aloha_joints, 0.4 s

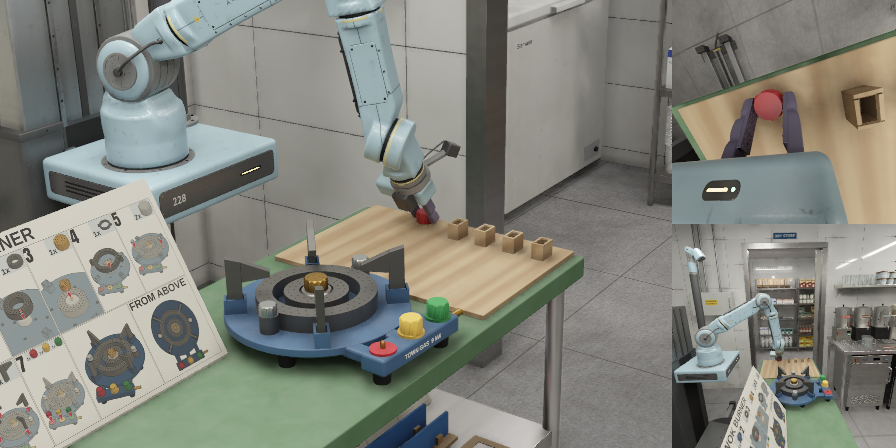R joints -16 55 4 114 88 30 14, 501 251 27, 5 53 -85, 99 -11 -1, 30. Torso joints 538. Base. Camera 1540 -1277 746, -59 72 -37, 78 62 -4
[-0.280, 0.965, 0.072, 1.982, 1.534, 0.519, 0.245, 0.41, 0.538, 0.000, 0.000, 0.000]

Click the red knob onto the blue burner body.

[-0.298, 0.802, 0.020, 2.020, 1.293, 0.553, 0.545, 0.00, 0.538, 0.000, 0.000, 0.000]
